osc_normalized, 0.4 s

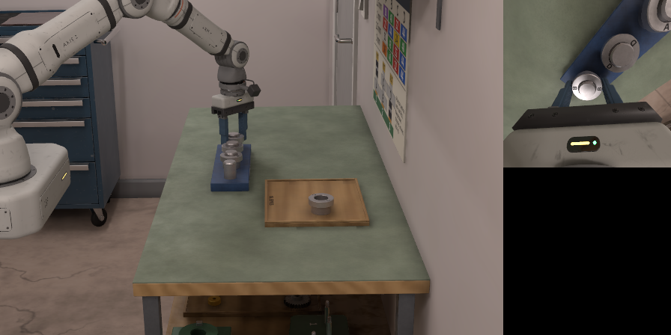R 523 512 51, -1 0 -100, -69 -72 1, 54. Base. Camera 623 -1590 703, -2 94 -33, 100 2 -2

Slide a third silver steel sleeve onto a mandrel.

[0.005, 0.003, -0.024, 0.000, 0.000, 0.000, -0.17, 0.000, 0.000, 0.000]
